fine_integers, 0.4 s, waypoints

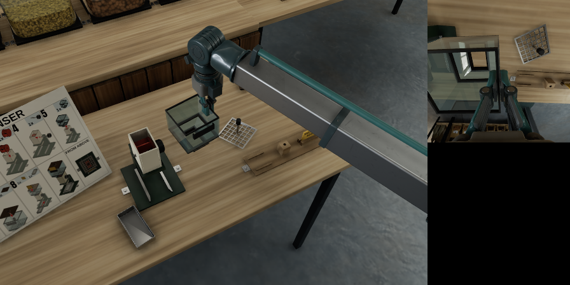R 890 351 976, 1 -2 -100, 10 -100 2, 2. Base. Camera 263 692 1750, 53 -30 -79, -49 -87 1
88963,35050,97556,31168,1509,200,225,0,0,0

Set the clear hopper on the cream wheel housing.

87998,41411,112578,30737,298,636,32,-2,-18,0
